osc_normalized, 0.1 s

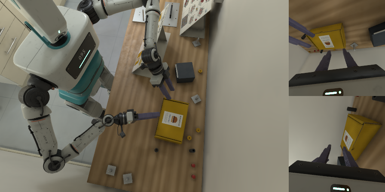R 531 -73 943, 84 50 -21, -23 -3 -97, 50. L 563 60 990, 54 -20 -82, 2 97 -22, 51. Base. Camera 573 -269 1815, -16 30 -94, 93 37 -4

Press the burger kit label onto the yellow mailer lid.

[-0.002, 0.025, 0.085, 0.000, 0.000, 0.000, 0.22, 0.000, 0.000, 0.000, 0.000, 0.000, 0.000, 0.21, 0.000, 0.000, 0.000]
